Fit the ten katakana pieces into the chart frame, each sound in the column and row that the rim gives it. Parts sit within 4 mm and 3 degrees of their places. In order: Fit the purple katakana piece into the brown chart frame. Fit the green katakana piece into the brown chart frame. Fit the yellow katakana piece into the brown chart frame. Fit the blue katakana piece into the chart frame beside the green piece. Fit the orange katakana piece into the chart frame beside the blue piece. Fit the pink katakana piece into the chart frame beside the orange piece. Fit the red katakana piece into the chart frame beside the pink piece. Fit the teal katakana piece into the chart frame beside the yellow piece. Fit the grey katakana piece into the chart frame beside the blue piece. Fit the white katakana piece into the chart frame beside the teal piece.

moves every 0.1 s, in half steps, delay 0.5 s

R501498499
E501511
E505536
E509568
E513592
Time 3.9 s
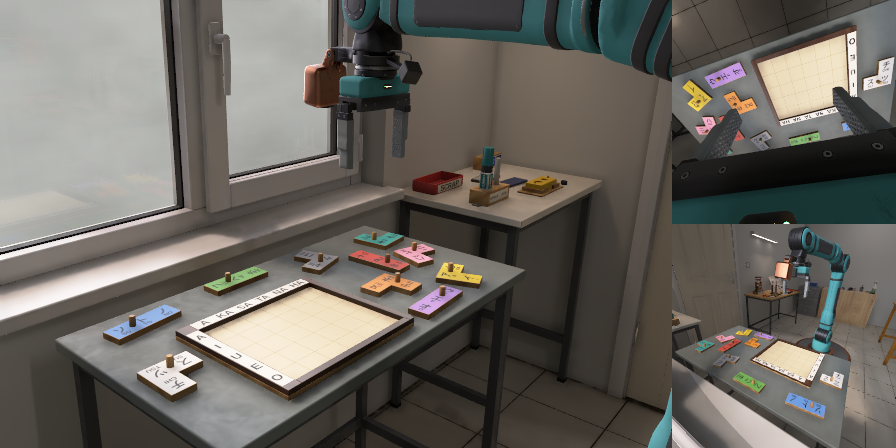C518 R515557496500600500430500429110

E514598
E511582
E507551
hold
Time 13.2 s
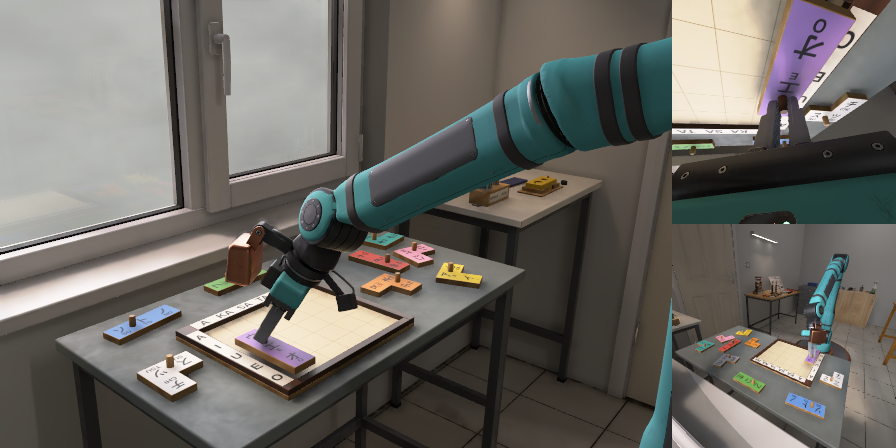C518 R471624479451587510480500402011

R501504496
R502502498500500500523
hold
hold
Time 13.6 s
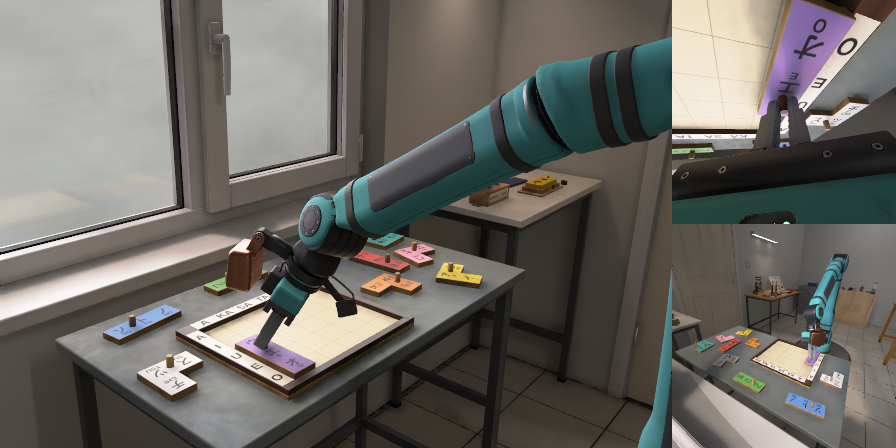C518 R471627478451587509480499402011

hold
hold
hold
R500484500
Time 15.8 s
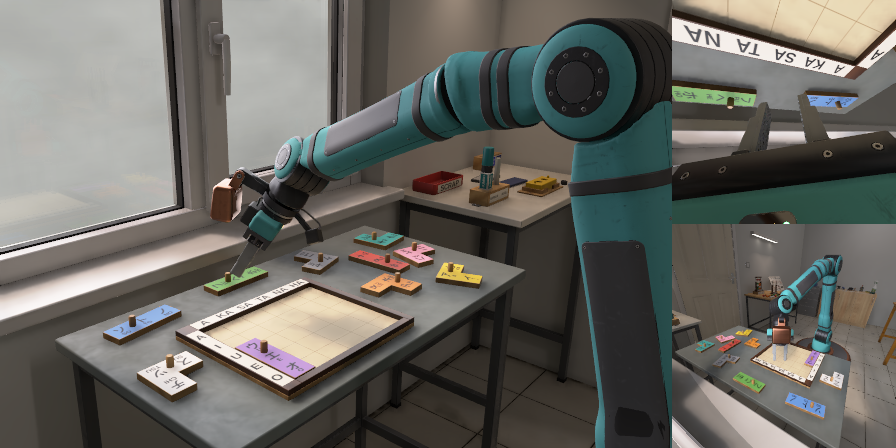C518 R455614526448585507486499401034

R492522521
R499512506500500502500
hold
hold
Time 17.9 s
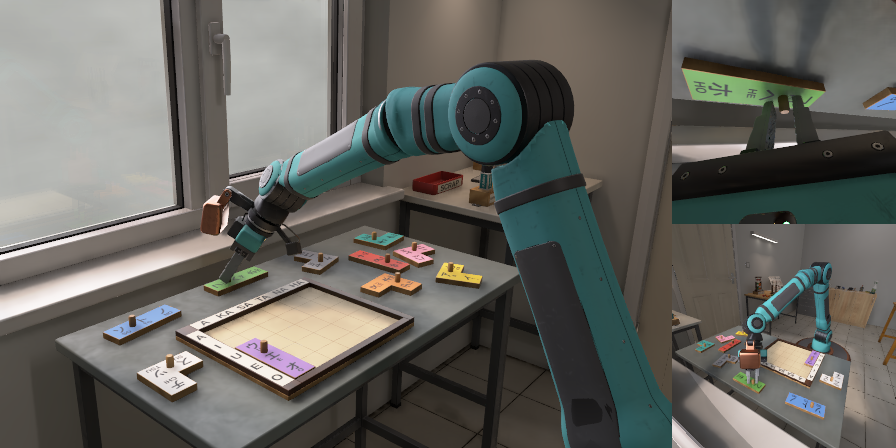C518 R444630552446584506489500401011

R508450495500506500500
R517424490500512500500
R532418484502522500500
R547438477502532500500
R558462473500540500500
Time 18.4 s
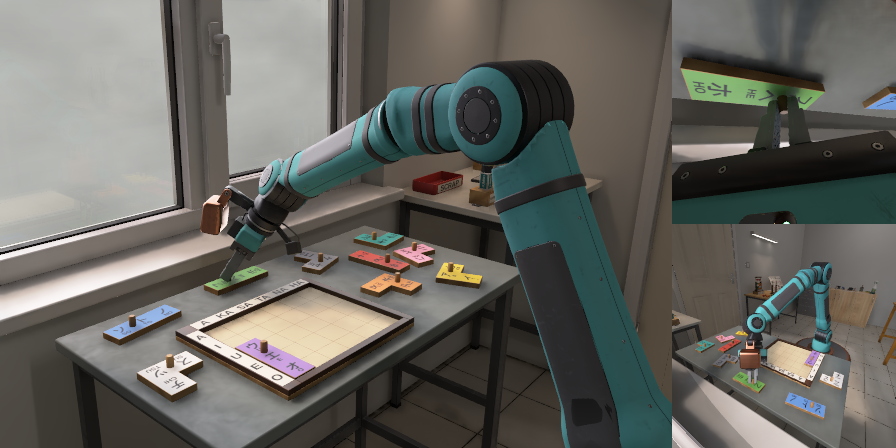C518 R444630552446584506489500401011

R563476470500544500500
R564484471500544500500
R563488470502544499500
R562490472502544499500
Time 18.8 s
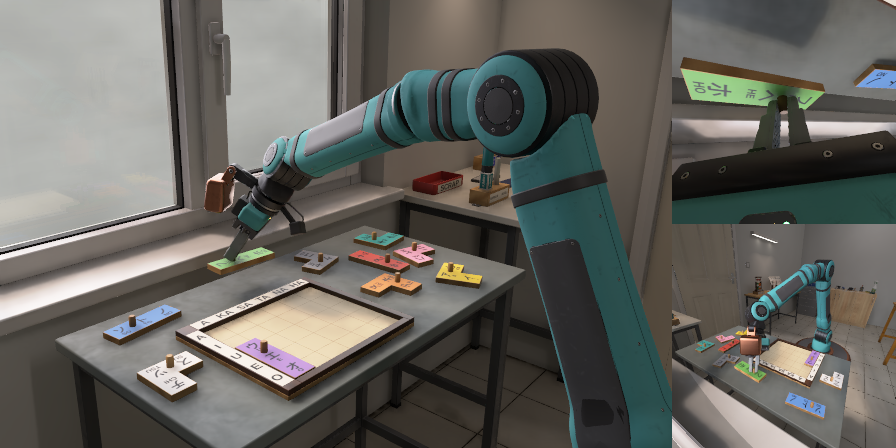C518 R449617550447584511479500402011

R562490471502544499500
R563492471500544500500
R563492470499544498500
R565494470499544499500
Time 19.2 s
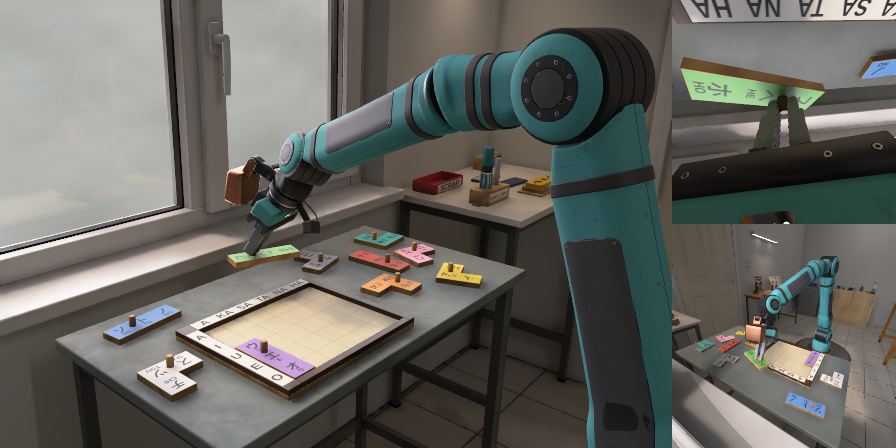C518 R460613545452584525452499412011

R564498469500544500500
R565500470500544500500
R564502471500544500500
R564504470501544498500
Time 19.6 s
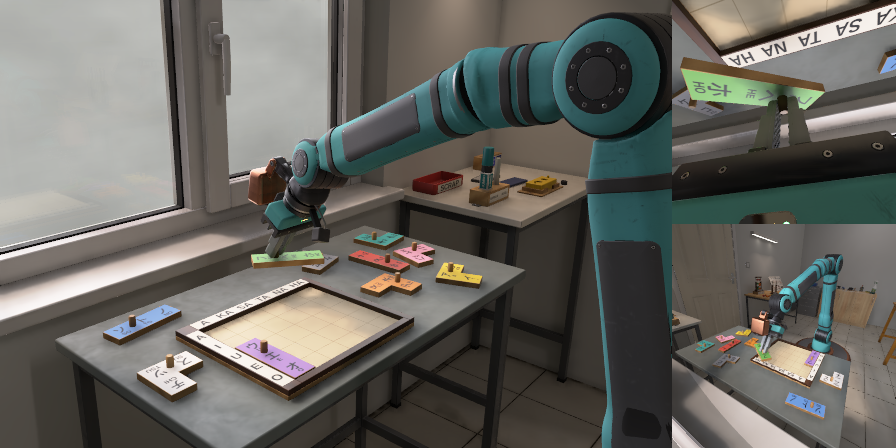C518 R471612540460584537432500427011

R564506469501544498500
R564506470500546500500
R564508471498546499500
R563510470500544500500
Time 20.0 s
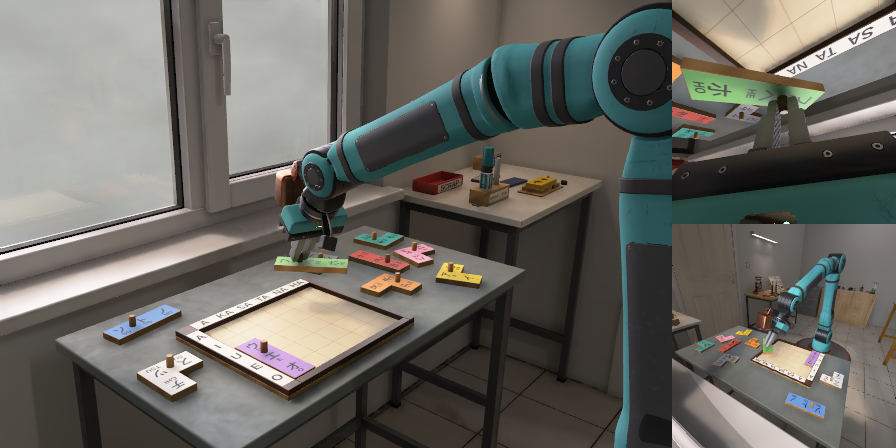C518 R484612534474584548412499452011

R559514471500542500500
R553522475500536500500
R541536479500528498500
R528542485500518498500
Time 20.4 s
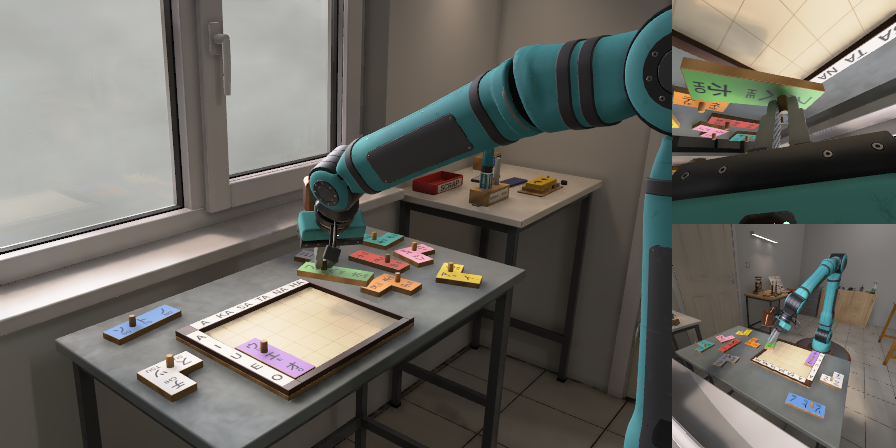C518 R495613530487584553403500476011

R515538491500510500500
R508522495
R504508498498502500500
hold
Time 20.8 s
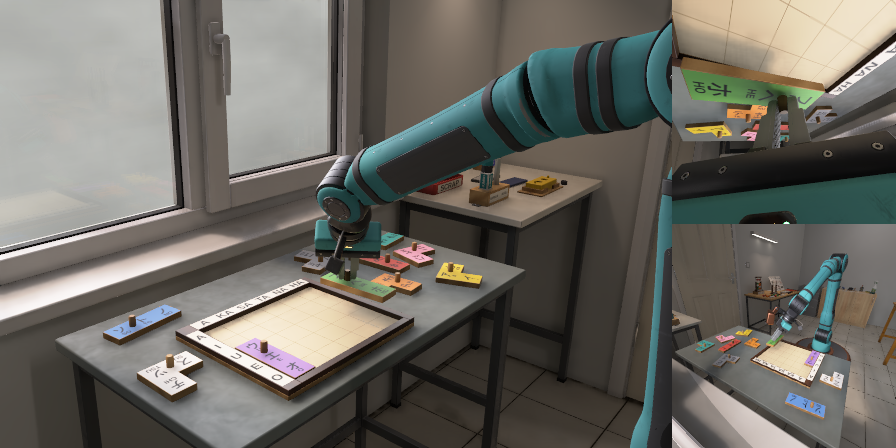C518 R507617524502584554400499506011

hold
hold
R500500500
R500504500
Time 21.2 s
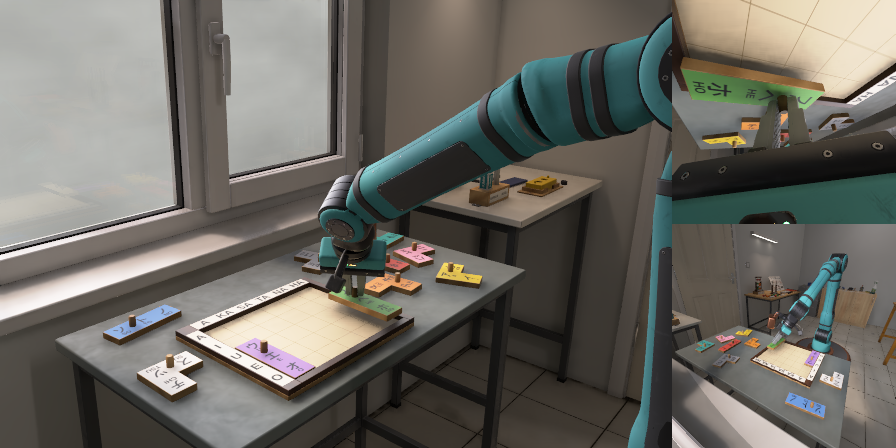C518 R510623523506584554401499512011

R500506500502498500500
R500508500
R502508500
R504510500
R506510499
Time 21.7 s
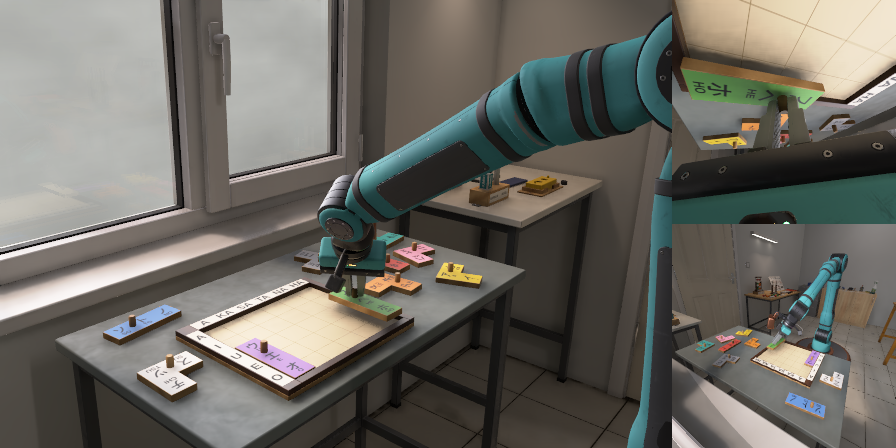C518 R510624523507584553401500513011

R506508499
R504506500
R502504498
R502504498500500498523
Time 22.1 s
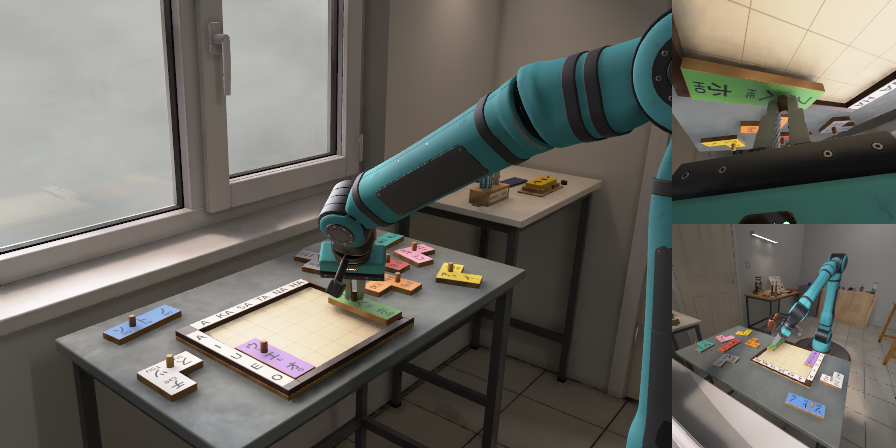C518 R510626523506584554401500512011

hold
hold
hold
hold
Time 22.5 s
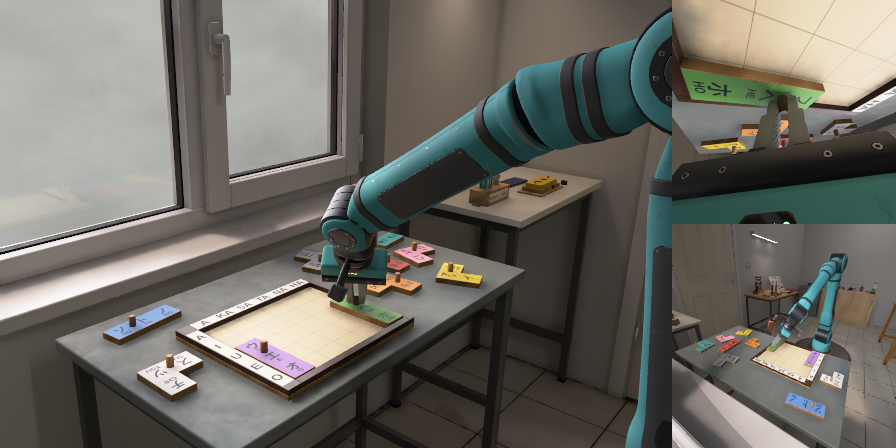C518 R510628523506584554401500512011

hold
R502482502
R509466505500498502500
R527446521500492502500
R547438537500484500500
R566448556500476500500
R579468567500470500500
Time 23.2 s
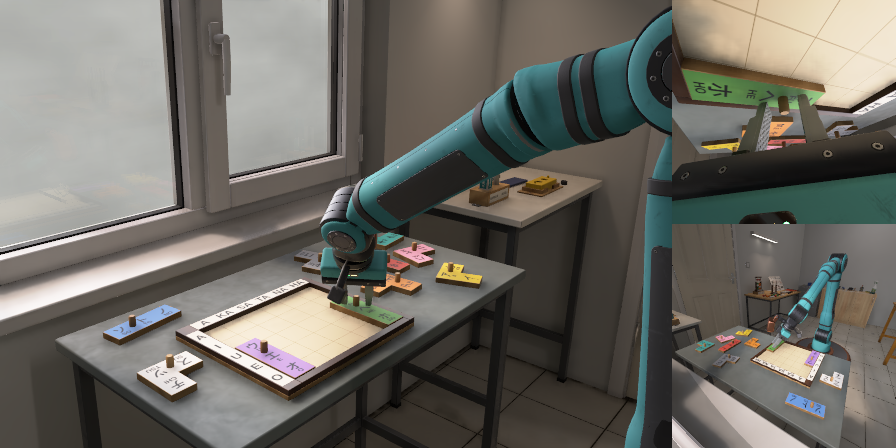C518 R511628523507584554401501512034

R586484574500468500500
R586488574500468500500
R586492573500468500500
R587494574500468500500
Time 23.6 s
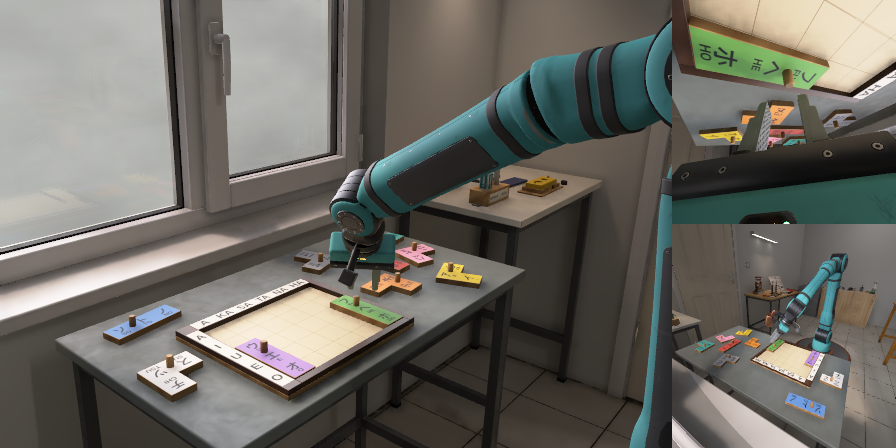C518 R515620527504584554400500507034

R588500574500468498500
R587504573500468498500
R585510572501468498500
R582514568500470500500
